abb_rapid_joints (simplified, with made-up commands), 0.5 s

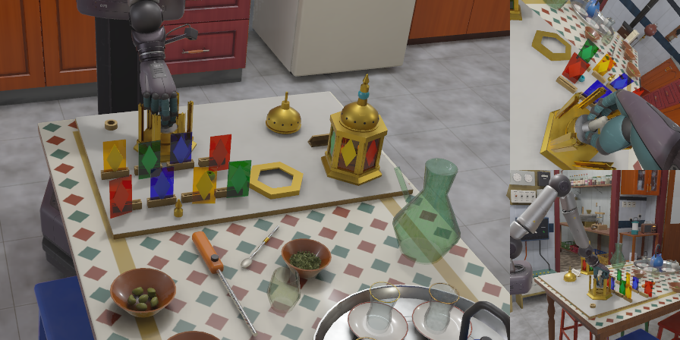R joints -8 41 8 113 5 -12 -11, 536 150 93, 1 1 -100, 95 32 1, 14, tips 15 31 124, 24 62 125, 6 59 125, -10 43 56, -22 42 51. Torso joints 685. Camera 2153 218 1039, -83 8 -55, 4 100 8
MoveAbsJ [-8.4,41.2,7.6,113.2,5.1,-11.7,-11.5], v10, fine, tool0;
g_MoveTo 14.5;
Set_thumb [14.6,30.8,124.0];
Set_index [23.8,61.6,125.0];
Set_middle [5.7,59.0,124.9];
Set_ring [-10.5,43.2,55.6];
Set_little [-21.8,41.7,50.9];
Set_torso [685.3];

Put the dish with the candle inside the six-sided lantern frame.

MoveAbsJ [-8.2,45.8,7.8,112.5,4.5,-15.6,-11.5], v60, fine, tool0;
g_MoveTo 0.0;
Set_thumb [16.3,42.8,120.6];
Set_index [22.3,53.7,122.3];
Set_middle [5.6,54.6,123.2];
Set_ring [-10.7,43.6,55.4];
Set_little [-21.3,41.7,50.9];
